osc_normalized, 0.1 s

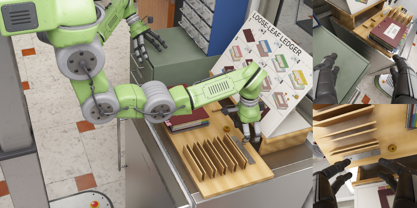R 626 -238 96, 14 -1 -99, 22 98 2, 63, tips 19 -40 142, 18 39 141, -18 40 142, -18 -39 141. L 489 300 120, 35 -63 -69, -81 -58 12, 126, tips 18 74 147, 18 -74 147, -18 -74 147, -18 74 147. Base. Camera -52 -977 1015, 31 69 -65, 93 -37 5

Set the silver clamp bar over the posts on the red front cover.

[0.027, -0.020, -0.053, 0.000, -0.002, 0.085, -0.02, 0.000, 0.000, 0.000, 0.000, 0.000, 0.000, 0.000, 0.000, 0.000, 0.000, 0.000, 0.000, 0.000, 0.000, 0.000, 0.000, 0.000, 0.000, -1.00, 0.000, 0.000, 0.000, 0.000, 0.000, 0.000, 0.000, 0.000, 0.000, 0.000, 0.000, 0.000, 0.000, 0.000, 0.000]
